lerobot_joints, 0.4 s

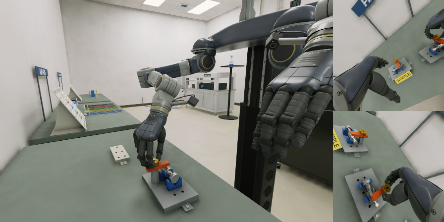R joints 11 76 -96 88 46 -59 56, 495 87 938, 0 0 -100, 84 54 0, 27, tips 15 25 124, 24 67 125, 6 67 126, -10 40 66, -22 39 60. L joints -93 -54 128 124 62 -102 11, 374 358 1078, 0 0 -100, -100 0 0, 96, tips 15 12 123, 21 -106 124, 4 -106 125, -13 -107 122, -28 -104 102. Torso joints 626. Base. Camera 660 498 1178, -44 -87 -21, -89 46 -2
{"right_j1.pos": 11.0, "right_j2.pos": 76.1, "right_j3.pos": -96.5, "right_j4.pos": 87.7, "right_j5.pos": 46.0, "right_j6.pos": -58.8, "right_j7.pos": 55.8, "right_grip.pos": 28, "right_thumb_x.pos": 14.9, "right_thumb_y.pos": 24.9, "right_thumb_z.pos": 124.1, "right_index_x.pos": 23.7, "right_index_y.pos": 67.2, "right_index_z.pos": 125.3, "right_middle_x.pos": 6.0, "right_middle_y.pos": 67.0, "right_middle_z.pos": 125.6, "right_ring_x.pos": -9.7, "right_ring_y.pos": 39.9, "right_ring_z.pos": 65.8, "right_little_x.pos": -21.5, "right_little_y.pos": 39.0, "right_little_z.pos": 59.7, "left_j1.pos": -92.6, "left_j2.pos": -53.9, "left_j3.pos": 127.9, "left_j4.pos": 124.4, "left_j5.pos": 62.2, "left_j6.pos": -101.9, "left_j7.pos": 11.0, "left_grip.pos": 100, "left_thumb_x.pos": 15.1, "left_thumb_y.pos": 12.0, "left_thumb_z.pos": 123.1, "left_index_x.pos": 21.1, "left_index_y.pos": -105.7, "left_index_z.pos": 124.2, "left_middle_x.pos": 4.0, "left_middle_y.pos": -106.2, "left_middle_z.pos": 125.3, "left_ring_x.pos": -12.5, "left_ring_y.pos": -106.9, "left_ring_z.pos": 121.5, "left_little_x.pos": -28.1, "left_little_y.pos": -104.4, "left_little_z.pos": 102.2, "t1.pos": 625.7, "forward.pos": 0.0, "left.pos": 0.0, "turn_left.pos": 0.0}

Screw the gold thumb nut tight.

{"right_j1.pos": 10.9, "right_j2.pos": 76.0, "right_j3.pos": -96.4, "right_j4.pos": 87.6, "right_j5.pos": 45.9, "right_j6.pos": -59.0, "right_j7.pos": 55.9, "right_grip.pos": 8, "right_thumb_x.pos": 15.7, "right_thumb_y.pos": 26.4, "right_thumb_z.pos": 124.2, "right_index_x.pos": 23.9, "right_index_y.pos": 64.2, "right_index_z.pos": 125.5, "right_middle_x.pos": 6.0, "right_middle_y.pos": 63.4, "right_middle_z.pos": 124.9, "right_ring_x.pos": -9.7, "right_ring_y.pos": 39.8, "right_ring_z.pos": 65.8, "right_little_x.pos": -21.4, "right_little_y.pos": 38.9, "right_little_z.pos": 59.7, "left_j1.pos": -92.5, "left_j2.pos": -53.8, "left_j3.pos": 127.9, "left_j4.pos": 124.4, "left_j5.pos": 62.2, "left_j6.pos": -101.9, "left_j7.pos": 11.0, "left_grip.pos": 100, "left_thumb_x.pos": 15.1, "left_thumb_y.pos": 12.0, "left_thumb_z.pos": 123.1, "left_index_x.pos": 21.1, "left_index_y.pos": -105.7, "left_index_z.pos": 124.2, "left_middle_x.pos": 4.0, "left_middle_y.pos": -106.2, "left_middle_z.pos": 125.3, "left_ring_x.pos": -12.5, "left_ring_y.pos": -106.9, "left_ring_z.pos": 121.5, "left_little_x.pos": -28.1, "left_little_y.pos": -104.4, "left_little_z.pos": 102.2, "t1.pos": 625.7, "forward.pos": 0.0, "left.pos": 0.1, "turn_left.pos": 0.0}
